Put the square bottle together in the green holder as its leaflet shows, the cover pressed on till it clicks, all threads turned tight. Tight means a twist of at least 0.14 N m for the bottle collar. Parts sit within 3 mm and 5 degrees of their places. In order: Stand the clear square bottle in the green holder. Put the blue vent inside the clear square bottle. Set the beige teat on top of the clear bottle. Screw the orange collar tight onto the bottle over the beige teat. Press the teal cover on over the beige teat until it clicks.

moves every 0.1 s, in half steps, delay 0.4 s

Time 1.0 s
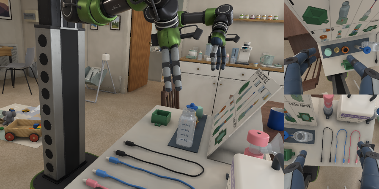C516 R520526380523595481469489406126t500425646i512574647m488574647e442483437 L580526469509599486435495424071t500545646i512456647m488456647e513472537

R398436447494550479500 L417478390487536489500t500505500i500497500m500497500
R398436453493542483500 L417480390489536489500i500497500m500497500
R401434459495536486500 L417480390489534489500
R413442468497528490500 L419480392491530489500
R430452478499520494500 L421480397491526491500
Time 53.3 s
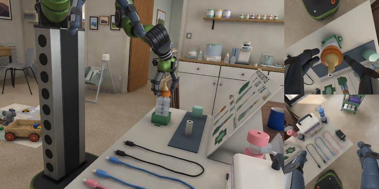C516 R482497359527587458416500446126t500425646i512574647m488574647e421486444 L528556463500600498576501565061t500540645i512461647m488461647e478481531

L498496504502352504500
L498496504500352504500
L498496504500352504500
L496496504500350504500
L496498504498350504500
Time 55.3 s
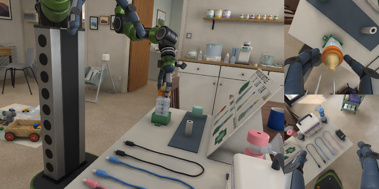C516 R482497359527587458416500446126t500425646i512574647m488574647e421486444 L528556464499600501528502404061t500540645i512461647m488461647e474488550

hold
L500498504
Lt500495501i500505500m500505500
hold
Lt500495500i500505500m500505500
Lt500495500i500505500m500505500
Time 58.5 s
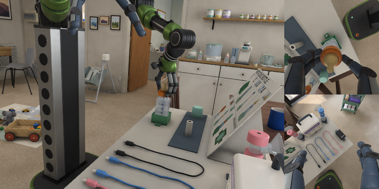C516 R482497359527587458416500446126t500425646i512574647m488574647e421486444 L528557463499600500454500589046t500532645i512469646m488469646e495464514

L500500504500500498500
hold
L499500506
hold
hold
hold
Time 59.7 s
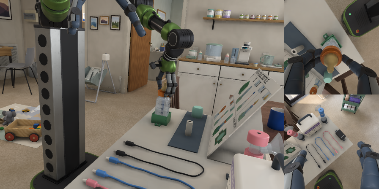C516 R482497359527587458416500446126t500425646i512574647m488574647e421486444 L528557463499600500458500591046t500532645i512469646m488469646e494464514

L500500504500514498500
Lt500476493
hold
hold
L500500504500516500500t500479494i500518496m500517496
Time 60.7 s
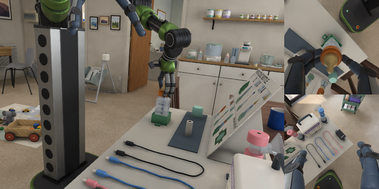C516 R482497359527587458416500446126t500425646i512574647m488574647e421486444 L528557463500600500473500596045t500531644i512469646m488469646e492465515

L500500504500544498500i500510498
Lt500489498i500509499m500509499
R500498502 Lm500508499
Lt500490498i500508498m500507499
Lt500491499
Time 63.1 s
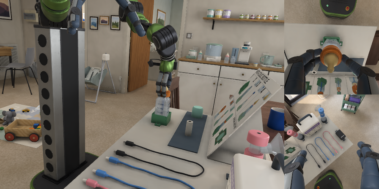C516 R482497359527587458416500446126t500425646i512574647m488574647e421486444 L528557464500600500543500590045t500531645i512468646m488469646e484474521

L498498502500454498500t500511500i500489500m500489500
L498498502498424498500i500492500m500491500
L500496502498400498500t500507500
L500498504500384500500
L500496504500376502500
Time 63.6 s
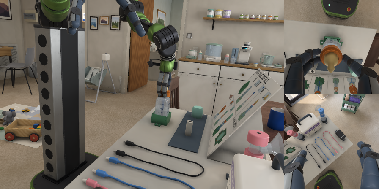C516 R482497359527587458416500446126t500425646i512574647m488574647e421486444 L528557464500600500535500594053t500536645i512464646m488465646e484473520

L498496504500372502500
L498496504500370502500
L498496504500372502500
L498494504500374502500
L499480506498382500500
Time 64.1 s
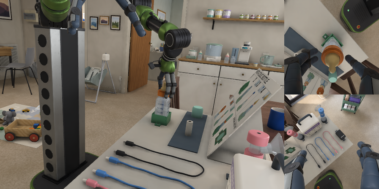C516 R482497359527587458416500446126t500425646i512574647m488574647e421486444 L528557463501600500453501588069t500544645i512457646m488458646e494465515

L501458508494394499500
L511424515490412497500
L526400526485424493500
L552402543481430488500
L577428559479426484500
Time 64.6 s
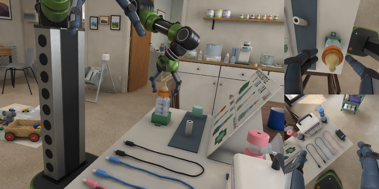C516 R482497359527587458416500446126t500425646i512574647m488574647e421486444 L528555463501600501404501527069t500544645i512457646m488458646e496469522

L598474569477420484500
L606518570476416482500
L607554566474412482500
L601574557474412480500
L594590549476414480500
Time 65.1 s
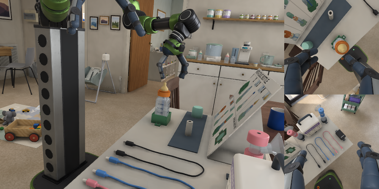C516 R482497359527587458416500446126t500425646i512574647m488574647e421486444 L540538471512599491407508465069t500544645i512457646m488458646e488483543

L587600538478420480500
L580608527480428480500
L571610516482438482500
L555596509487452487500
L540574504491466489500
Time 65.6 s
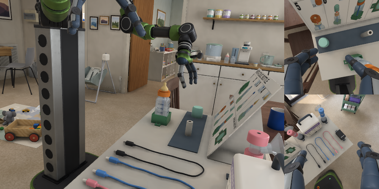C516 R482497359527587458416500446126t500425646i512574647m488574647e421486444 L561553482531594487446506416069t500544645i512457646m488458646e483487554

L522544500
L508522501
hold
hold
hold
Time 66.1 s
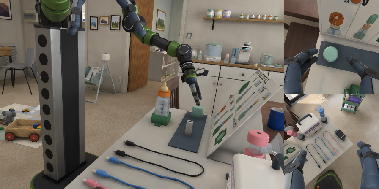C516 R483497359527587458416500446126t500425646i512574647m488574647e421486444 L572570484541590490476501403069t500544645i512457646m488458646e487485552

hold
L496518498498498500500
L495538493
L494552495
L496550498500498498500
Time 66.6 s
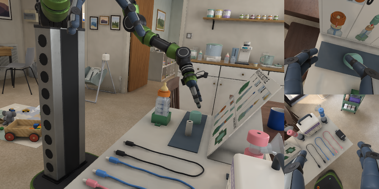C516 R482497359527587458416500446126t500425646i512574647m488574647e421486444 L573572484543590491478501403069t500544645i512457646m488458646e488485551

L498536502
hold
hold
hold
hold
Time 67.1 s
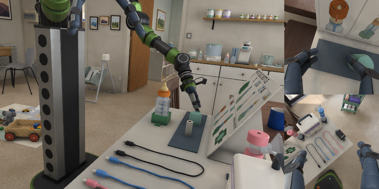C516 R482497359527587458416500446126t500425646i512574647m488574647e421486444 L572581482544589491479500402069t500544645i512457646m488458646e493482546

hold
L498498502
hold
L496496502
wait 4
L501482506
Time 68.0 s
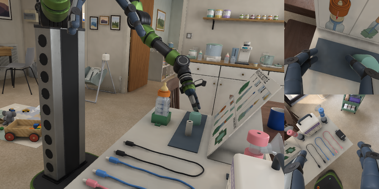C516 R482497359527587458416500446126t500425646i512574647m488574647e421486444 L572582482544589491479500402069t500544645i512457646m488458646e494481546

L501466508
L498450502498504500500
L491444489500510500500
L482450458500524500500
L470464431500536500500
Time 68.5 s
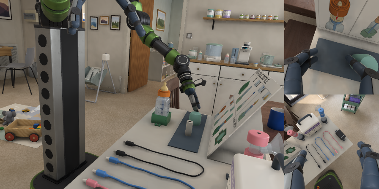C516 R483497359527587458416500446126t500425646i512574647m488574647e421486444 L572580483544589491479500402069t500544645i512457646m488458646e492483547

L465480415498542500500
L467488417498540500500
L472494431498530500500
L478496450498520500500
L487498471
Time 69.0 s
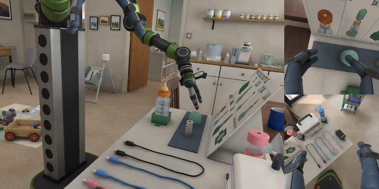C516 R482497359527587458416500446126t500425646i512574647m488574647e421486444 L569571475542589485465500406069t500544645i512457646m488458646e489484548

hold
L496496498500502500500
hold
hold
hold
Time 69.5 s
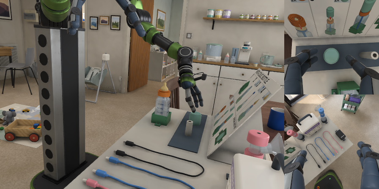C516 R482497359527587458416500446126t500425646i512574647m488574647e421486444 L564571462539589477450500414069t500544645i512457646m488458646e493480541

R500502502 L500504504
R500516504e500518500 L500516504e504514496
R498534504e500536500 L500534504e504532496
R498550504e500550500 L500550502e504548496
R500552502e500554500 L500554502e504552496
R500546502e502552498 L500548502e502552498
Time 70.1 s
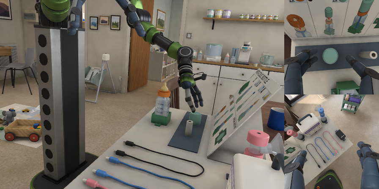C516 R482497359527587458416500446126t500425646i512574647m488574647e421487444 L564571462539589477449500414069t500544645i512457646m488458646e494480540

R500530502e502536498 L498530502e500538500
hold
hold
hold
hold
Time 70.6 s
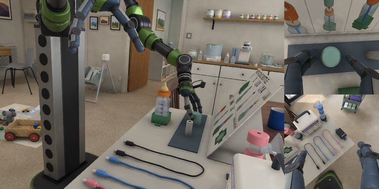C516 R482507359527587458416500446126t500425646i512574647m488574647e421495444 L564580462539589477449500414069t500544645i512457646m488458646e494488540

hold
Lt500498500i500502500m500502500
Lt500495500i500505500m500505500
hold
Lt500495500i500505500m500505500
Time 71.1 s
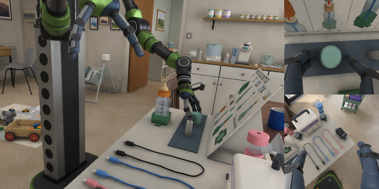C516 R482508359527587458416500446126t500425646i512574647m488574647e421498444 L564582462539589477449500414069t500544645i512457646m488458646e494491541

Lt500495500i500505500m500505500
Lt500495500i500505500m500505500
Lt500495500i500505500m500505500
Lt500495500i500505500m500505500
Lt500495500i500505500m500505500
Lt500495500i500505500m500505500
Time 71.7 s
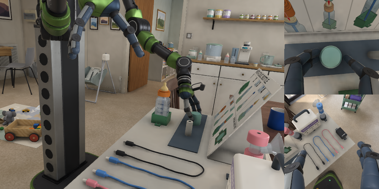C516 R482509359527587458416500446126t500425646i512574647m488574647e421498444 L564582462539589477449500414056t500537645i512464646m488464646e494491541

Lt500499500i500501500m500501500
Lt500485496i500511498m500511498
Lt500472490i500521494m500521494
Lt500465485i500527491m500527491
Lt500468487i500527491m500527491
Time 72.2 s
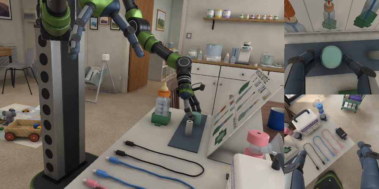C516 R482509359527587458416500446126t500425646i512574647m488574647e421498444 L564582462539589477449500414046t500532646i512469647m488469647e494491541

L498484504t500469487i500529490m500529490
L493462505t500471488
L483430509
L473402512
L461384515
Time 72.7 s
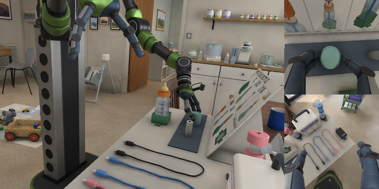C516 R482509359527587458416500446126t500425646i512574647m488574647e421498444 L564582462539589477449500414039t500526643i512470646m488470646e494491541

L452374516
L444372515
L437374512
L425382509
L413390506
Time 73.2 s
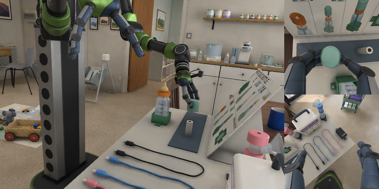C516 R482509359527587458416500446126t500425646i512574647m488574647e421498444 L558563464539589476449500414038t500526643i512471646m488471646e482498550

L401410501
L394434498
L402462495
L420484495
L448496495
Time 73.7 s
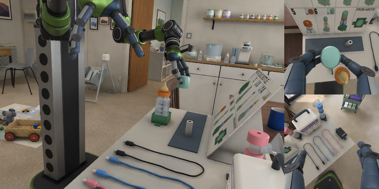C516 R482509359527587458416500446126t500425646i512574647m488574647e421498444 L545540465539589477449500414038t500526643i512471646m488471646e474501556

L472500497
hold
L498500502
hold
hold
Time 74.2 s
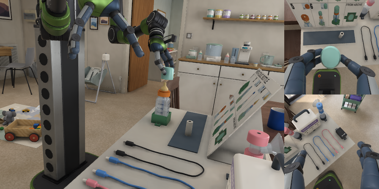C516 R482509359527587458416500446126t500425646i512574647m488574647e421498444 L527534464539589477449500414038t500526643i512471646m488471646e466502561

R498498504
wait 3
L500514502504500498500
L498530500508500497500t500472489m500529490
L496546500
L496554500
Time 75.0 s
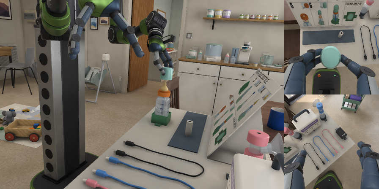C516 R482509359527587458416500446126t500425646i512574647m488574647e421498444 L527534464539589477449500414038t500526643i512471646m488471646e466502561

L498550502502500500500
L500542504500502500500
L500526504500516500500
L499516506500530500500
L500508504500542500500
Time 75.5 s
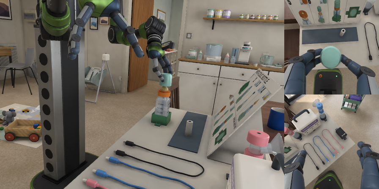C516 R482509359527587458416500446126t500425646i512574647m488574647e421498444 L527542463540589480449504414039t500527644i512471646m488471646e466502561

L499508506500546500500
L501510506500548500500
L499512508500546500500t500468488m500528490
L499510506500534502500
L499510506
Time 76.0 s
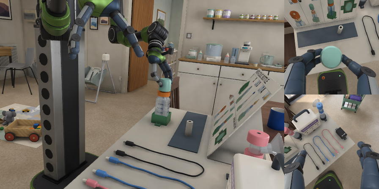C516 R482509359527587458416500446126t500425646i512574647m488574647e421498444 L527546463537589474436504424041t500529644i512470646m488471646e466502561

hold
hold
hold
L500500504500498500500
L500492504500492500500
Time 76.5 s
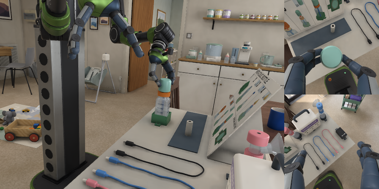C516 R482509359527587458416500446126t500425646i512574647m488574647e421498444 L527547463529589465419504441042t500530644i512471646m488470645e469502559

L498490504500480500500
L498488502500466500500
L496490500500454500500
L496490500498448500500
L496492500498452500500
L498494500498462500500
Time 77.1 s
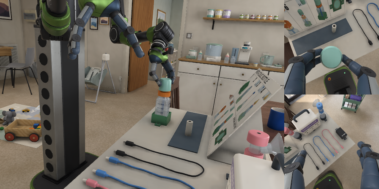C516 R483509359527587458416500446126t500425646i512574647m488574647e421498444 L527546463532590469425504434042t500530644i512471646m488470646e468502560

hold
L498498502500490500500
hold
hold
hold
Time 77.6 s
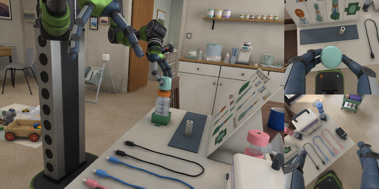C516 R482509359527587458416500446126t500425646i512574647m488574647e421498444 L527545463539590480448504415042t500530644i512471646m488470646e466502561

L500500504498500502500
L502502504498500504500
L502508504
L502510504500502504500
L499510506500516502500
L499508506500530502500
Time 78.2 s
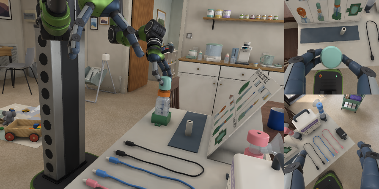C516 R482509359527587458416500446126t500425646i512574647m488574647e421498444 L527545463539590480449503414042t500530644i512471646m488470646e466502561

L499506506500542500500
L502504504500546500500
L502504504500548500500
L502504504498546502500
L500502504498532502500
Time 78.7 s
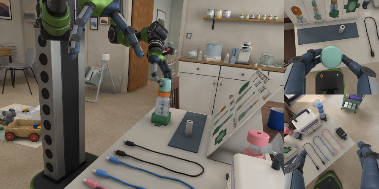C516 R482509359527587458416500446126t500425646i512574647m488574647e421498444 L527547464534590475438502422042t500530644i512471646m488470646e467502561

L500502504
L500502502500506500500
L500502502
hold
hold
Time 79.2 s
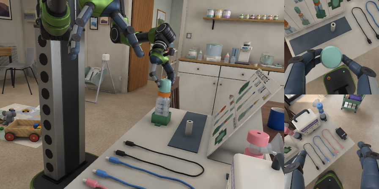C516 R482509359527587458416500446126t500425646i512574647m488574647e421498444 L527548464526590466419501441042t500530644i512471646m488470646e470502559

L500508502
L500516504
L500522504
L500526504
L500528504
L500530504t500466486i500527491m500527492
hold
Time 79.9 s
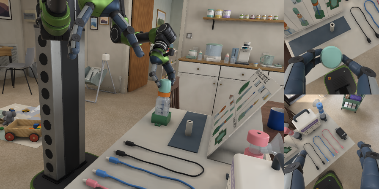C516 R482508359527587458416500446126t500425646i512574647m488574647e421498444 L527548464526590465418501442042t500530644i512471646m488470646e470501558

hold
hold
L500516504
L500508504
L500502502
L500498502
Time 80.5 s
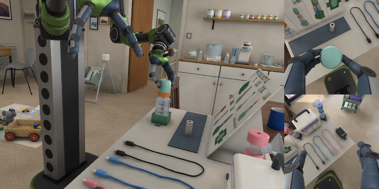C516 R482508359527587458416500446126t500425646i512574647m488574647e421498444 L527548464527590465418501442042t500529644i512470646m488470645e470501558

L500496502
L500494504
hold
L500494504500500500500
hold
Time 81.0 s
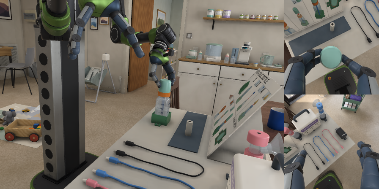C516 R483509359527587458416500446126t500425646i512574647m488574647e421498444 L527548464526590466418502442042t500529644i512470646m488470646e470502558

hold
hold
L498500502500502500500t500474491i500522494m500522494
L498504502500504500500t500491498i500508499m500508499
L498504502500506500500t500501500i500499500m500499500
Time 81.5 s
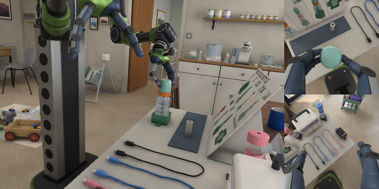C516 R482509359527587458416500446126t500425646i512574647m488574647e421498444 L527547464526590466418502442042t500529644i512470646m488470646e470502558

L500500502500506500500t500502500i500498500m500498500
L498478504498506500500t500503500i500497500m500497500
L495454506t500503500i500496500m500496500
L489420511496502498500t500513501i500488500m500487500
L482396516494500497500t500520501i500482500m500482500
L473380530492500497500
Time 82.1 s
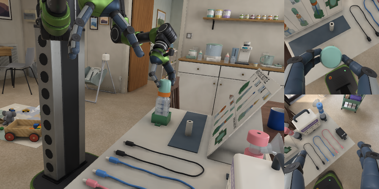C516 R482509359527587458416500446126t500425646i512574647m488574647e421498444 L527547464525590465417502445048t500532644i512467647m488467646e471501558

L464384545492500497500m500491500
L454422570490500495500
L446472590490500495500
L449528594490500495500
L458564583492500497500
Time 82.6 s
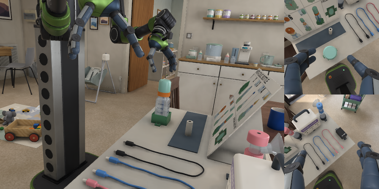C516 R482509359527587458416500446126t500425646i512574647m488574647e421498444 L524529467526589462416501445083t500551645i512451647m488450646e469502560

L471574560494500497500
L482564539
L490540519
hold
L500506504
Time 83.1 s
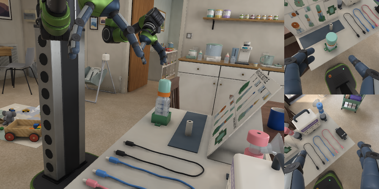C516 R482508359527587458416500446126t500425646i512574647m488574647e421498444 L514530484529585456416500445087t500553645i512449647m488448647e453503577

hold
hold
hold
hold
hold
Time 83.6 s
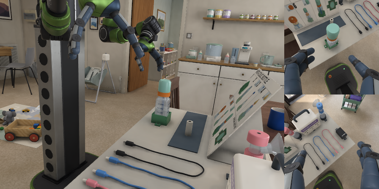C516 R482509359527587458416500446126t500425646i512574647m488574647e421498444 L513535486529585456416500445087t500553645i512449647m488448647e450502580

hold
hold
hold
hold
hold
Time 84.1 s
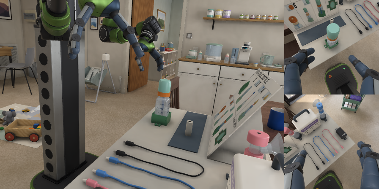C516 R482509359527587458416500446126t500425646i512574647m488574647e421498444 L513535486529585456416500445087t500553645i512449647m488448647e450502580

hold
